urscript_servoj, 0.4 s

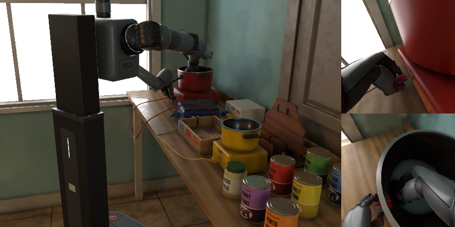R joints 80 18 -87 29 -68 60 -155, 667 43 115, -47 30 -83, 88 8 -47, 0, tips 16 42 123, 24 54 125, 6 51 124, -13 41 61. L joints 61 33 -95 93 20 -91 153, 605 80 39, 38 -5 -92, -53 -83 -18, 16, tips 17 -27 123, 25 -62 125, 6 -58 125, -13 -40 67. Torso joints 709. Base. Camera -924 -1166 574, 74 60 -31, 64 -77 1
servoj([1.3913, 0.3137, -1.5238, 0.4985, -1.1900, 1.0445, -2.6979]) # right
rq_move(255) # right
set_thumb([0.016, 0.042, 0.123]) # right
set_index([0.024, 0.054, 0.125]) # right
set_middle([0.006, 0.051, 0.124]) # right
set_ring([-0.013, 0.041, 0.061]) # right
servoj([1.0676, 0.5818, -1.6517, 1.6247, 0.3535, -1.5846, 2.6708]) # left
rq_move(213) # left
set_thumb([0.017, -0.027, 0.123]) # left
set_index([0.025, -0.062, 0.125]) # left
set_middle([0.006, -0.058, 0.125]) # left
set_ring([-0.013, -0.040, 0.067]) # left
set_torso([0.709])
set_base([0.000, 0.000, 0.0000])

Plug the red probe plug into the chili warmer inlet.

servoj([1.3932, 0.3290, -1.5289, 0.5445, -1.1998, 1.0337, -2.6657]) # right
rq_move(254) # right
set_thumb([0.016, 0.045, 0.122]) # right
set_index([0.024, 0.052, 0.124]) # right
set_middle([0.006, 0.050, 0.123]) # right
set_ring([-0.013, 0.041, 0.060]) # right
servoj([1.0721, 0.5289, -1.6248, 1.5595, 0.3996, -1.6182, 2.6681]) # left
rq_move(255) # left
set_thumb([0.023, -0.069, 0.103]) # left
set_index([0.023, -0.039, 0.115]) # left
set_middle([0.006, -0.037, 0.112]) # left
set_ring([-0.013, -0.040, 0.061]) # left
set_base([0.000, 0.000, 0.0006])
